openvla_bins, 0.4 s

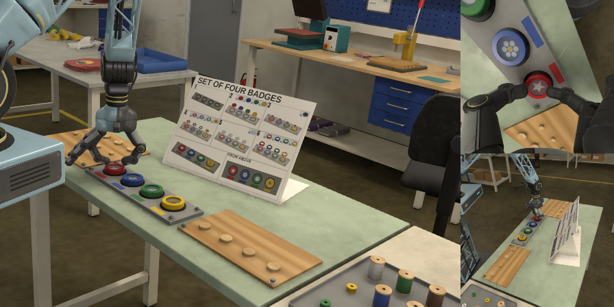R -329 28 1540, -9 94 34, -99 -4 -17, 31, tips 0 -28 158, 30 124 157, 0 26 160, -30 125 157. Camera 615, 9 -94 -34

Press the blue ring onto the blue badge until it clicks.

161 144 98 128 128 128 52 128 128 128 128 128 128 128 128 128 128 128 128
